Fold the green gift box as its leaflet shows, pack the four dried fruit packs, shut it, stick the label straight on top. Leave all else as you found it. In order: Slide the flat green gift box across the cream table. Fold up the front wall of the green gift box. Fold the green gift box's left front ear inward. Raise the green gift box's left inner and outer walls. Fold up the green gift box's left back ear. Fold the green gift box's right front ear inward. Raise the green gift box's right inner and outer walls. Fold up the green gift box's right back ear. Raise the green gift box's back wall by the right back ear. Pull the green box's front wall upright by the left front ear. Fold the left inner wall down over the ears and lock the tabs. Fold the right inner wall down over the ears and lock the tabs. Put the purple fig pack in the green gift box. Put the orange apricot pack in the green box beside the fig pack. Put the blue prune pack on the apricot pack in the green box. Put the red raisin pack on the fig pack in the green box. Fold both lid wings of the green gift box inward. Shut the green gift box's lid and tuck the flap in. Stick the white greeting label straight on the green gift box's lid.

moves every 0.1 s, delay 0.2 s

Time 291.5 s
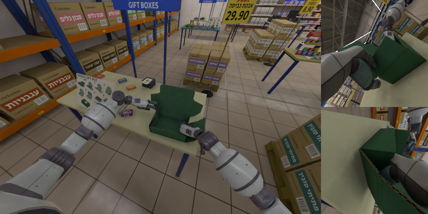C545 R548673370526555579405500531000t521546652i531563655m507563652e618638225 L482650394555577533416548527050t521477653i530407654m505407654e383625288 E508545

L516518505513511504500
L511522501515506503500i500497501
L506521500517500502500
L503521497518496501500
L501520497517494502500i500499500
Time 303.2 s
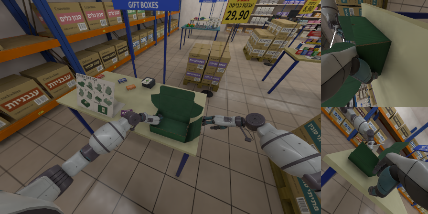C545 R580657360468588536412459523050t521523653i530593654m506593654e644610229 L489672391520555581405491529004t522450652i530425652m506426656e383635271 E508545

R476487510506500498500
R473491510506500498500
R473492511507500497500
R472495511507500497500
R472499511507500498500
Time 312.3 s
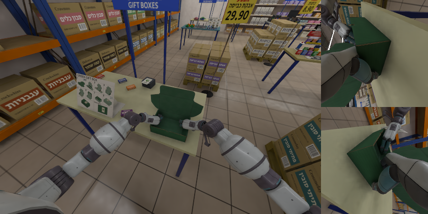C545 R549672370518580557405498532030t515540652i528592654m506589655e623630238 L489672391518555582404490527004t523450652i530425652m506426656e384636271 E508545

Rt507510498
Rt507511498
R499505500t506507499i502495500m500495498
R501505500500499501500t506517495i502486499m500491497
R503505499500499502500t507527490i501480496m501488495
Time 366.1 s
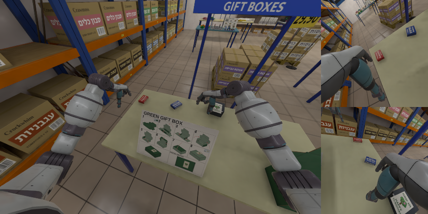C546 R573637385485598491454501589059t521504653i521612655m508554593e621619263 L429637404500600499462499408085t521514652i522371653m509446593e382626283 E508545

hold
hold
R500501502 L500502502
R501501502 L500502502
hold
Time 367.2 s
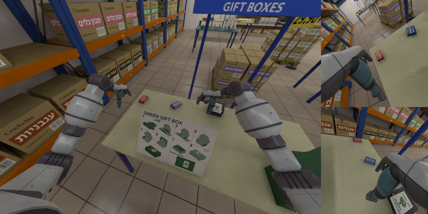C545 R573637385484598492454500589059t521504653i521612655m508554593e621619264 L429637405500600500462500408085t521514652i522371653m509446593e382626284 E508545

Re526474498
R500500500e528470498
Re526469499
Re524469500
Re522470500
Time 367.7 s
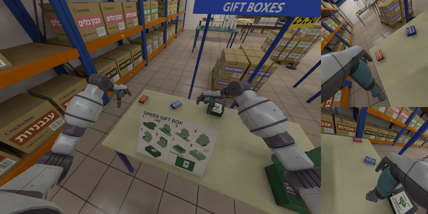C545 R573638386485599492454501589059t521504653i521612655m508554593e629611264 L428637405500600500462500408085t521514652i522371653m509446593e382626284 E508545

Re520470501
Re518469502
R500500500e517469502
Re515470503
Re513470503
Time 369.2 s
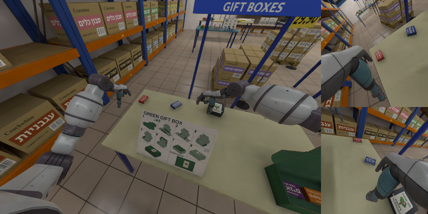C545 R573637386485599492454500589059t521504653i521612655m508554593e649566269 L428637405500600500462500408085t521514652i522371653m509446593e382626284 E508545

hold
Re500492502
hold
hold
hold
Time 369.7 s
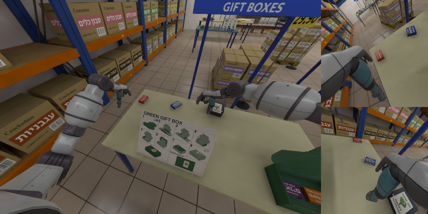C545 R574638386485599492454500589059t521504653i521612655m508554593e650556271 L428637405500600500462500408085t521514652i522371653m509446593e382626284 E508545

hold
R487503515501498499500 L509504516
R473505531502497497500 L518507533500501500500
R463508542502496496500e468505545 L524511544
R464509544502496496500e466503544 L523511546500502500500
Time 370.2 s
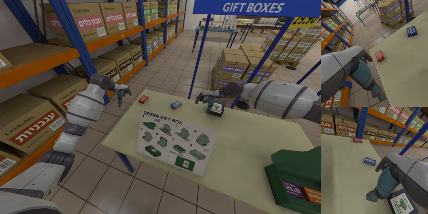C545 R571638390486599493453500588059t521504653i521612655m508554593e649557274 L431638409500600500462500408085t521514652i522371653m509446593e383626287 E508545

R465507542503496496500e464504541 L523510543
R465504540503496496500e462505539 L524506541501501500500
R465504539504497496500e459506537 L524506541501501500500
R465508540503497496500e457508536 L524510542501501500500
R466508541503496496500e456507533 L523510543501501500500
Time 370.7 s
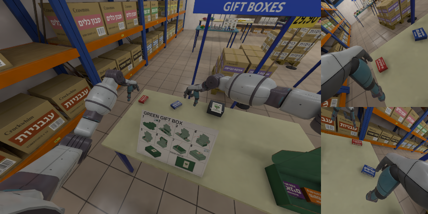C545 R553641410493600495447500585059t521504653i521612655m508554593e631559295 L442643430500600499459499409085t521514652i522371653m509446593e398621303 E508545

R467511539503496496500e454509532 L523513540501501500500
R470516535503497497500e456511526 L520516536502501500500
R475520529503498497500 L517519529502501500500
R485531517 L510528517
R494533508502499499500 L505530508
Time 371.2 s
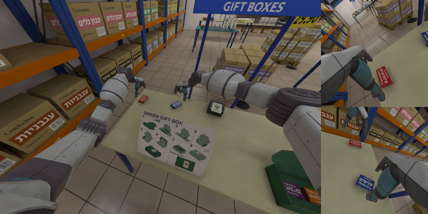C545 R537647429498600498442501581059t521504653i521612655m508554593e608563311 L452649449500600499457499409085t521514652i522371653m509446593e414612318 E508545

R500524502 L502522502
L501509500
R500499500
L499500499
hold
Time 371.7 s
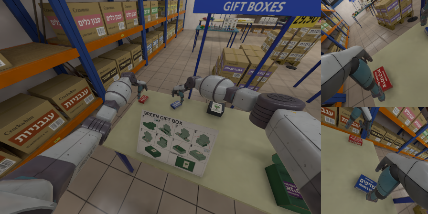C545 R534657432500600500441500580059t521504653i521612655m508554593e599571314 L454659453500600500457500410085t521514652i522371653m509446593e419611320 E508545

hold
hold
R501499499 L501498500
hold
hold
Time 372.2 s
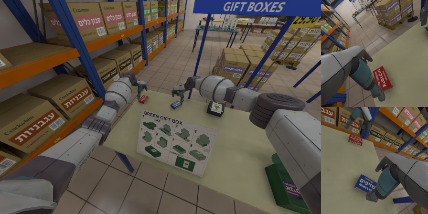C545 R534658432500600500441500580059t521504653i521612655m508554593e599571314 L454659453500600500457500410085t521514652i522371653m509446593e420611320 E508545

hold
hold
R499513501t500503500i500498500 L499513500t500497501i499503501
R499526501t500505500i500496500 L499525500500499500500t500495501i499504501
R498534500e487517501 L500532500500498501500i500504501
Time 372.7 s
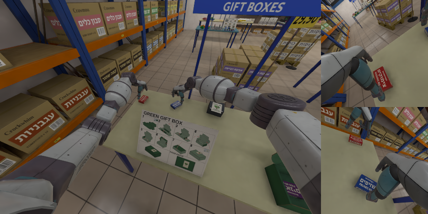C545 R535657432500600500441500580059t521504653i521612655m508554593e599571314 L455659453500600500457500410085t521514652i522371653m509446593e420611320 E508545

R499529501t500504500i500496500 L501527502t500496501i500503501
R500523502t500504500i500496500 L501522502t500495500i500505500
R500523499t500504500i500496500 L500522499500500500500t500494500i500507500
R499515499t500504500i500496500 L500515499i500505500
Rt500504500i500496500 Lt500495500i500505500
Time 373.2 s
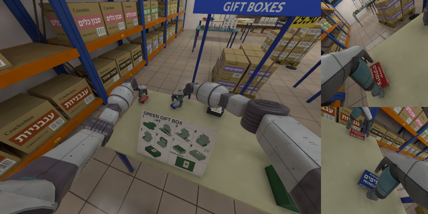C545 R534672432500600500441500580050t521510653i521606655m508554593e594578314 L454673453500600500459500409073t522506653i521379655m509446593e422612319 E508545

Rt500504500i500496500 Lt500494500i500506500
Rt500504500i500496500 Lt500494500
Rt500504500i500495500 Lt500498500i500501500
Rt500504500i500495500 Lt500496501i500505501
Rt500504500i501495500 Lt500491501i501510501m500500496
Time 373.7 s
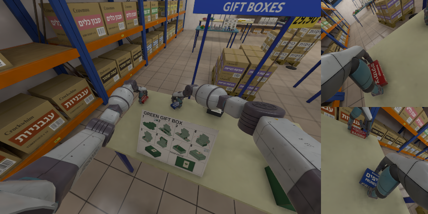C545 R534674432500600500441500580041t521516653i521600655m508554593e592581314 L454675453500600500459500409063t522499653i521385654m509446593e423613320 E508545

Rt500504500i501494500 Lt500487501i501514501
Rt500501500i500497500 Lm500500496
Rt500506499i500494499m500500498 Lt500487501m500500496
Rt501511499i501490499m500499496 Lm500500496
Ri501489498 Lm500500496
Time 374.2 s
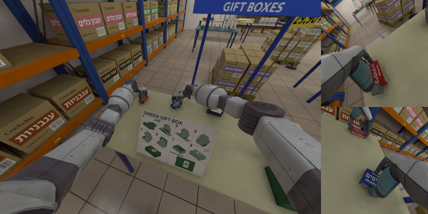C545 R534674432500600500441500580037t521518653i521596655m508554593e592581314 L454675453500600500459500409062t521499653i522387655m509446588e423613319 E508545

Rt501513498i502487498m500500496 Lm500500496
R500498500m500500496 L500498500
R500488500m500500496 L500487500m500500496
R500475500t501513499m500500496 L500474500
R501466500e513478501 L499466500
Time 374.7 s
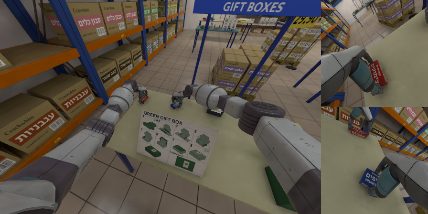C545 R534674432500600500441500580034t522519653i522594655m509554586e592581314 L454675453500600500459500409062t521498653i522387655m509446582e423613319 E508545

R500468499m500500496e511479501 L500468499m500499498
R500481499 L500480499
Rm500501497
R500501501
hold
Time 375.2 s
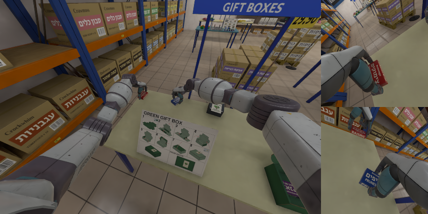C545 R534661432500600500441500580034t522519653i522594655m509554581e597573315 L454662453500600500459500409062t521498653i522387655m509445579e420612320 E508545

Rm500501499
hold
hold
R500500498 L500500499
R500500498 L500500499
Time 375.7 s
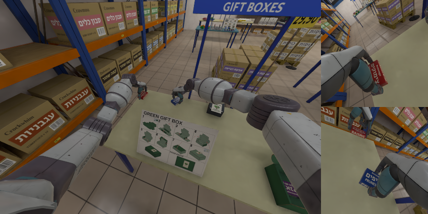C545 R534661432500600500441500580035t522519653i522594655m508555579e597573315 L454662453500600500459500409062t521498653i522387655m509445578e420612320 E508545

hold
L500499499
hold
hold
R501479498 L494491490
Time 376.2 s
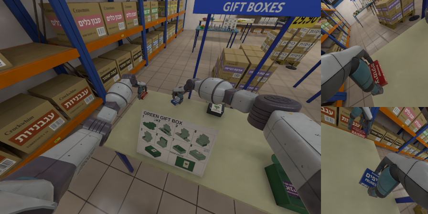C545 R534661432500600500441500580035t522519653i522594655m508556579e598573314 L454662452500600500459500409062t521498653i522387655m509445578e420612320 E508545

R504460495 L489482481
R514452484500502500500e534468489 L484476474500499500500
R522466470500503500500e544472481 L485476473
R532480461500503500500e551478473 L485479473
R534488459499503501500 L487479474t501487501i500513501
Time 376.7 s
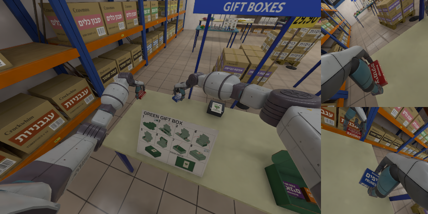C545 R537648428500600500442500581035t522519653i522594655m508556579e605566313 L450655445500600500460500409062t521498653i522387655m509445578e414616315 E508545

R536491459499504501500 L487480474
R534491458499504500500 L487482472
R534492456499504500500e541488463 L487486468499499500500
R534491457499503500500e538488462 L487487467
R535491458499503500500e536490460 L488490466499499500500
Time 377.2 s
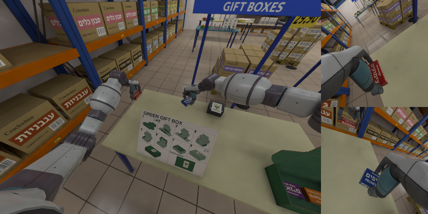C545 R554642407500600501447500585035t522519653i522594655m508556579e629557296 L443645431500600501460500408062t522498654i521387655m509445578e402621305 E508545

R535493458499504500500e534492458 L489493466499499500500
R535493458499504500500e532492456 L490497465
R532493460499503500500e528492458 L491498467499499500500
R521494474499502500500 L494498479
R508499489 L497500491
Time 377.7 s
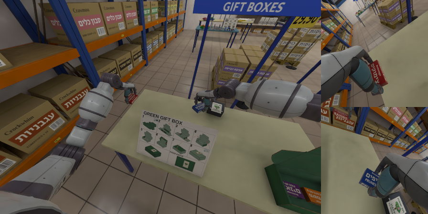C545 R571638386500600501453500588035t522519653i522594655m508556579e647553276 L438641414499600501461500408062t522498654i521387655m509445578e391626293 E508545

hold
hold
hold
hold
hold
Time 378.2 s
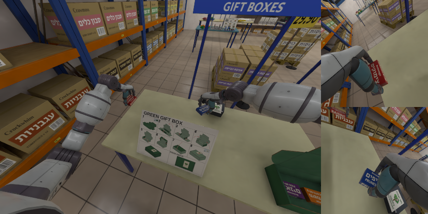C545 R574637381500600500454500589035t522519653i522594655m508556579e652551268 L437641410499600500462499407062t522498654i521387655m509445578e389627289 E508545

R501498499 L501499499
hold
hold
L500499500
L500499500
